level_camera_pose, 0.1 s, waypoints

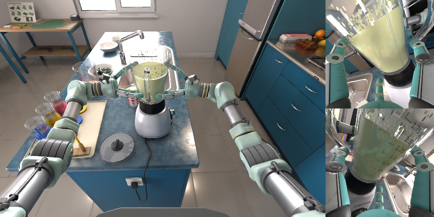R 7 381 553, -97 -1 24, 24 0 97, 142, tips 0 -83 146, 72 43 146, -71 41 146. L -104 381 556, 98 -1 20, 20 -1 -98, 142, tips 0 82 147, 72 -43 146, -71 -41 147. Base. Head 0 43. Camera 644, 0 69 73, 100 0 0
R502595388403499524524500597142t500500500i500500500m500500500 L474595389598499520520499402142t500500500i500500500m500500500 B500500500 E500500

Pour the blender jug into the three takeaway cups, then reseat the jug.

R502595388403500523523500597136t500509500i491493501m508496501 L474595389598500518518500402137t500492500i491507501m507504500 E502500
